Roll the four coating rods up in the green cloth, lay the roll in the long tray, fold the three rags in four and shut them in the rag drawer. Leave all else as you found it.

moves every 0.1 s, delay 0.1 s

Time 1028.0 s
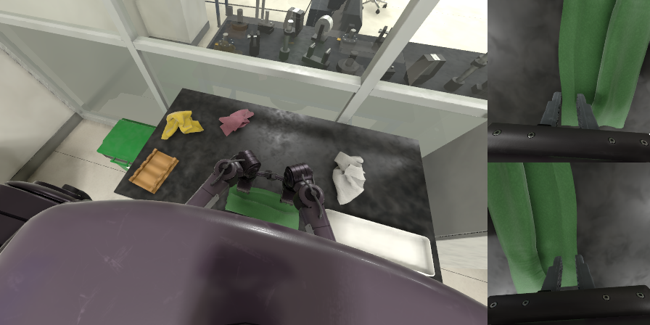C564 R539687303500600500528500596019e554627214 L500687314500600500471500404019e442627246 E515562

hold
hold
R499501499 L500501498
R499502499 L500503498
R500505500 L499506498
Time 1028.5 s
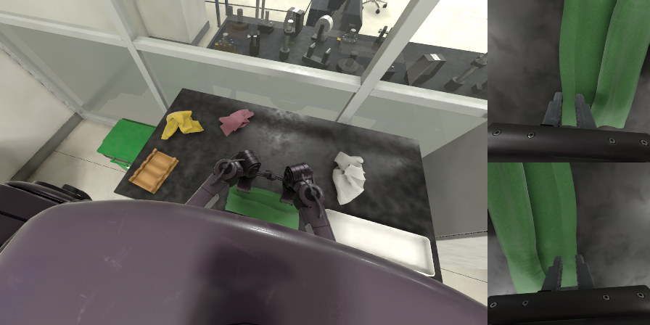C564 R539687303500600500528500596019e554627214 L501687314500600500471500404019e442627246 E515562

R500508500 L499507498
R500509500 L499508498
R500508500 L499508498
R500506499 L500506498
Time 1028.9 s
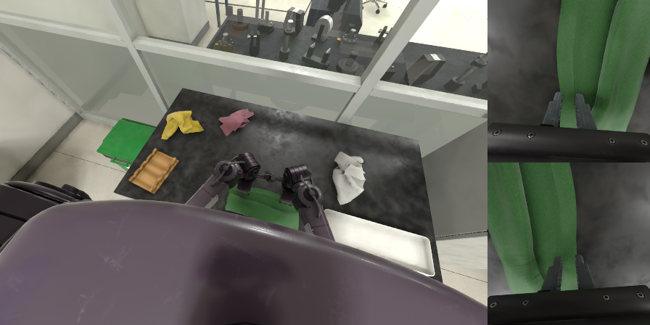C564 R539690303500600499528500596019e554627215 L500691313500600500471500404019e441627247 E515562

R499504499 L500504498
hold
hold
hold
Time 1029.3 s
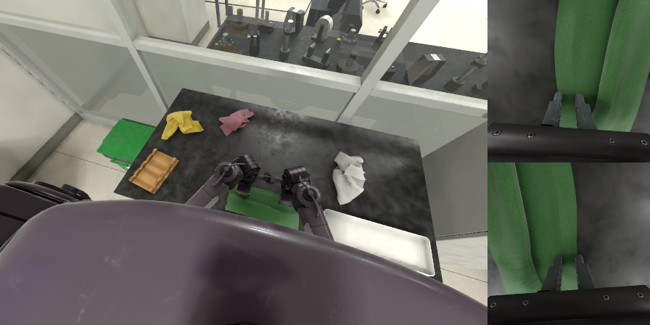C564 R539692303500600500528500596019e554627215 L500693313500600500471500404019e440627247 E515562

R500500499 L500500499
R500502499 L500501499
R500504499 L500502499
R500504499 L500502499
R500504499
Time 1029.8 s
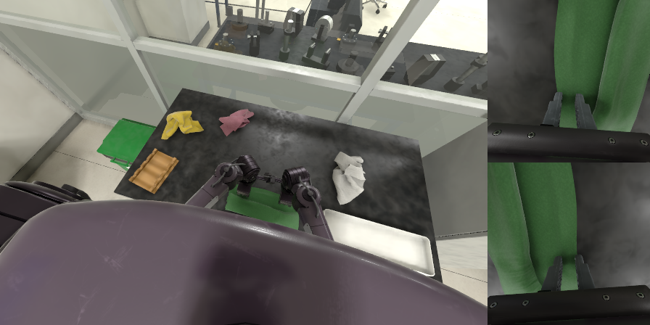C564 R539693304500600500528500596019e554627215 L500693313500600500471500404019e440627248 E515562

hold
hold
R500503499
R500502498500500500497 L499502499500500500497
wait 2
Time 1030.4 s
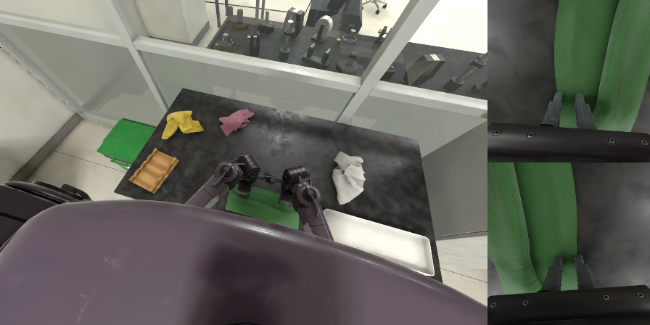C564 R539693304500600500528500596019e555627216 L500693313500600500471500404019e440627248 E515562

R500503498
hold
R500502498 L499501498
R500502498499500500497 L499502498500500500497
